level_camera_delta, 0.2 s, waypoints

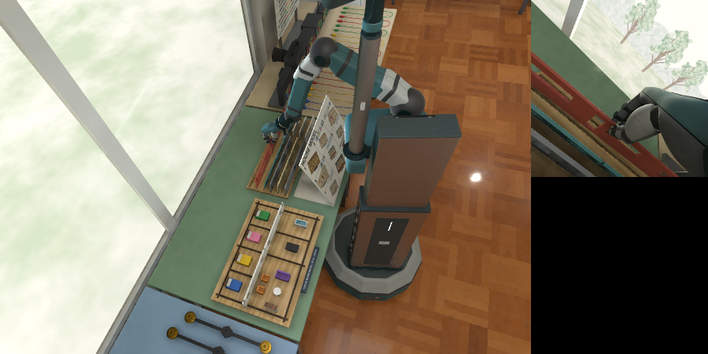R -135 1294 1102, -3 100 4, -94 -4 35, 0, tips 16 39 124, 23 53 126, 4 55 125. Base. Camera 2203, -10 82 57, 99 12 0

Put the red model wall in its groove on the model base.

R500479499500500500501t503520492i498488495m500493497 B500500500
